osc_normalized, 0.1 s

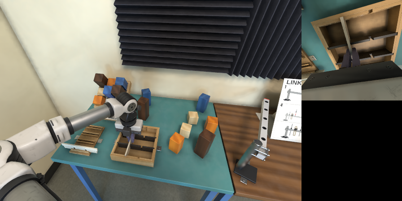R 681 1 40, 0 0 -100, -35 -94 0, 5. Base. Camera 254 -15 610, 77 -14 -63, -18 -98 0

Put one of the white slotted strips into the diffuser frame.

[0.000, 0.000, -0.009, 0.000, 0.000, 0.000, 0.99, 0.000, 0.000, 0.000]
